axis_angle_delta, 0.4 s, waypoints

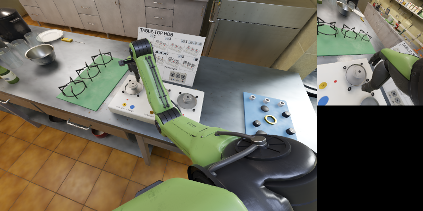R 657 -158 192, -1 0 -100, 100 -2 -1, 71, tips 15 4 124, 24 90 125, 7 90 125, -10 40 66. Base. Head -26 54. Camera 115 -32 672, 52 -25 -81, -44 -90 0

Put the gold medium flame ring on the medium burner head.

position: 0.0 -0.1 0.0; rotation: 0.77 0.04 0.63 0.1; gripper: 7.1; thumb: 0.0 0.0 0.0; ring: 0.0 0.0 0.0
base: -0.5 0.0 -3.3
head: 0.1 0.0
